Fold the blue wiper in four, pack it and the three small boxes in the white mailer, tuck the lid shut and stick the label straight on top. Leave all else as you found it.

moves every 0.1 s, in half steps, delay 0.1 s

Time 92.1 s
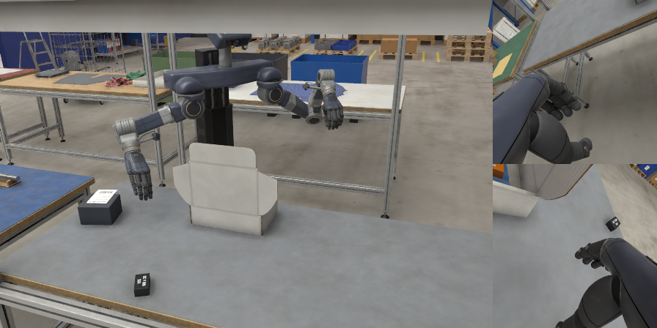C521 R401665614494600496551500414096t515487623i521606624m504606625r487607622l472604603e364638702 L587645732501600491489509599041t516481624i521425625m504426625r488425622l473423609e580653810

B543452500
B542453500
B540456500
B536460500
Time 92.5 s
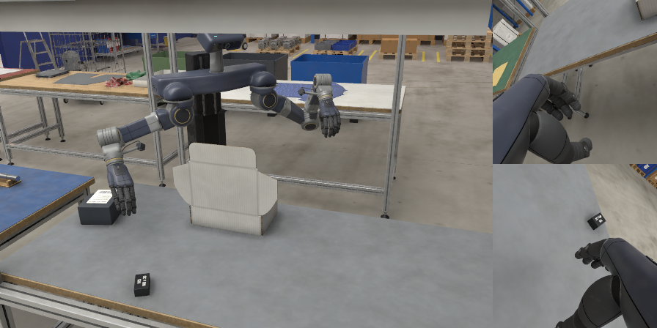C521 R393665586494600497552500414096t515487623i521606624m504606625r487607622l472604603e356638676 L579645705501600491489509599041t516481624i521425625m504426625r488425622l473423609e572653784

B530466500
B523474500
B516482500
B508491500
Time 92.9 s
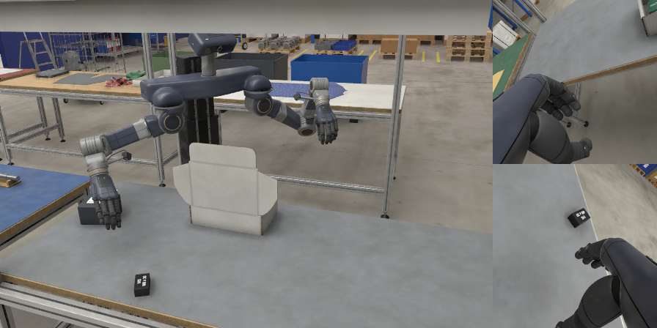C521 R387665569494600497552500414096t515487623i521606624m504606625r487607622l472604603e351638661 L574645687501600491489509599041t516481624i521425625m504426625r488425622l473423609e567653768

hold
R501496506
hold
hold
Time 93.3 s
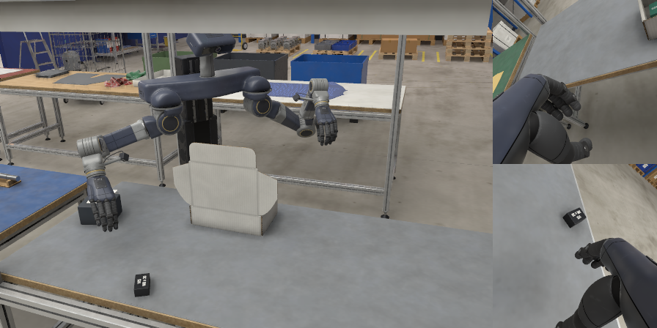C521 R387664568494600496552500414096t515487623i521606624m504606625r487607622l472604603e351638660 L574645687501600491489509599041t516481624i521425625m504426625r488425622l473423609e567653768

hold
hold
hold
hold
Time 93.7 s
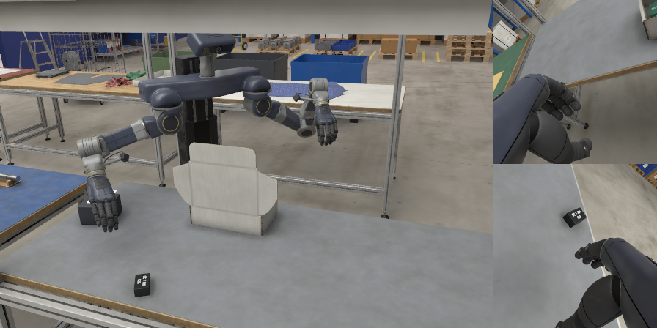C521 R387665568494600497552500414096t515487623i521606624m504606625r487607622l472604603e351638660 L573645686501600491489509599041t516481624i521425625m504426625r488425622l473423609e567653768

hold
hold
hold
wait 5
R513500482500504500500
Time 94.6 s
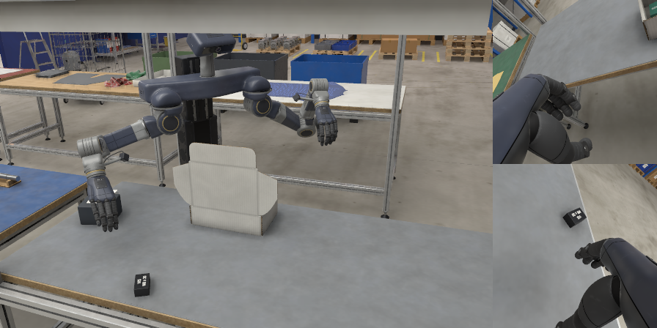C521 R387665568494600496552500414096t515487623i521606624m504606625r487607622l472604603e351638660 L573645686501600491489509599041t516481624i521425625m504426625r488425622l473423609e567653768

R528502459501510497500
R541506438501514497500
R550506422501518497500e530484426
R554506417501520497500e537478419
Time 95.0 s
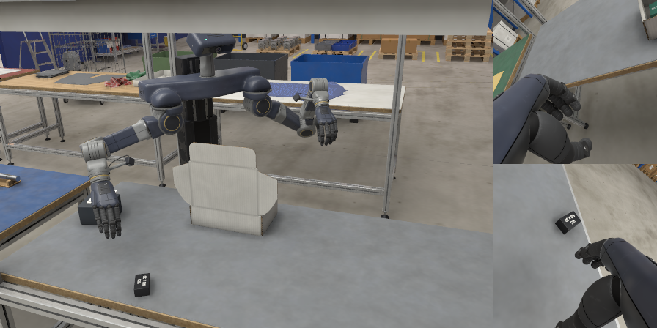C521 R397666552496600499541500409096t515487623i521606624m504606625r487607622l472604603e355636647 L573645686501600491489509599041t516481624i521425625m504426625r488425622l473423609e567653768

R554504417499520498500e545480420
R554504417499520498500e553484422
R553504415498520497500e560482423
R553506415500520496500e567484428
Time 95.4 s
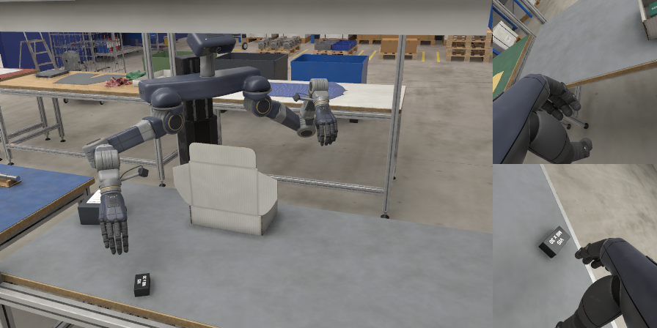C521 R407668536498600500529500404096t515487623i521606624m504606625r487607622l472604603e367631630 L573645686501600491489509599041t516481624i521425625m504426625r488425622l473423609e567653768

R554506420500520496500e574484431
R545502433499518498500e569484443
R532502450497512499500e554488461
R515500473497506499500
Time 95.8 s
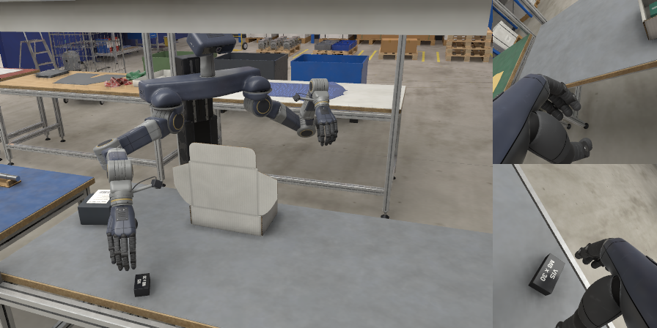C521 R417669521500600501517501401096t515487623i521606624m504606625r487607622l472604603e381628618 L574645686501600491489509599041t516481624i521425625m504426625r488425622l473423609e567653768

hold
hold
R499498503
hold
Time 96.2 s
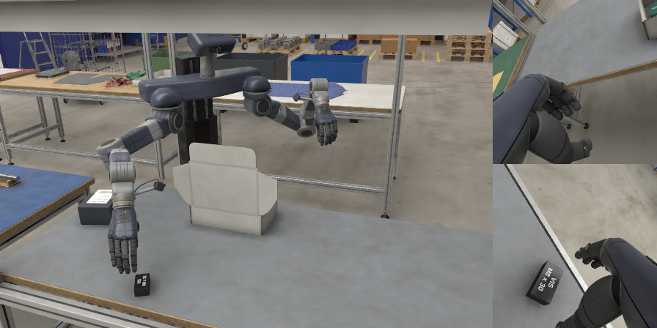C521 R418669520500600500516500401096t515487623i521606624m504606625r487607622l472604603e382628617 L573645686501600491489509599041t516481624i521425625m504426625r488425622l473423609e567653768

hold
hold
hold
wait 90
R506514494t500507502i500495501m500497500r500497500l500498501
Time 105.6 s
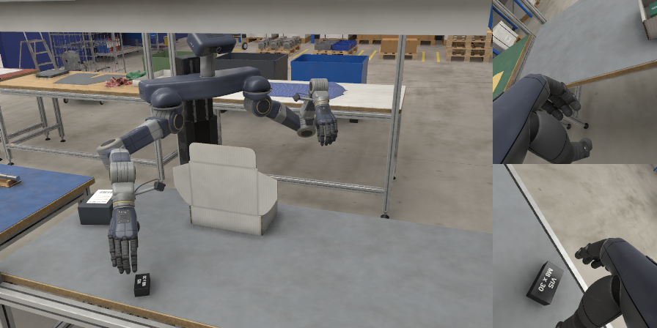C521 R418669520500600500516500401096t515487623i521606624m504606625r487607622l472604603e382628617 L573645686501600491489509599041t516481624i521425625m504426625r488425622l473423609e567653768

R512532489t500511502i500491501m500494500r500495500l500496502
R518548483r500495500l500496502
R519556480t500506500i500494500m500494500r500495500l500495502
R514556488t500504500i500494500m500494500r500495500l500495502
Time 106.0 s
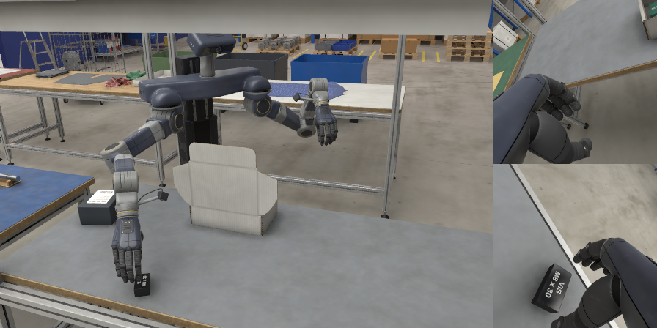C521 R421679516500600500516500401084t515498625i521596625m504600625r488601622l473595607e388632615 L573645686501600491489509599041t516481624i521425625m504426625r488425622l473423609e567653768

R504548495t500504500i500494500m500494500r500495500l499495502
R500538500t500505500i500494500m500494500r500495500l499494501
R499526503t500504500i500494500m500495500r500495500l499496500
R501514502t500504500i500494500m500495500r500495500l500498500
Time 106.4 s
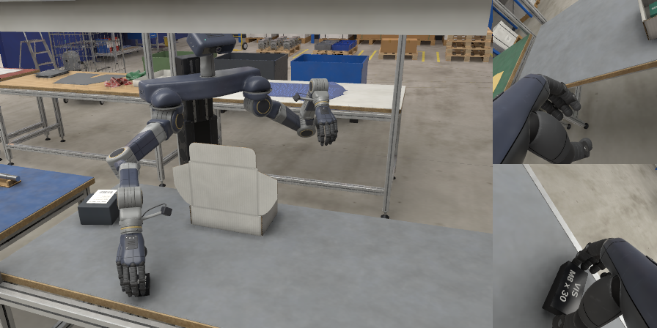C521 R422688515500600500516500401071t515504624i521588625m504592625r488594621l473584611e390636615 L573645686501600491489509599041t516481624i521425625m504426625r488425622l473423609e567653768

Rt500504500i500499500m500495500r500495500l499502499
Rt500499500m500495500r500495500l499503498
Rm500495500r500495500l499504498
Rt500501500i500498500m500500501r500493500l499507498
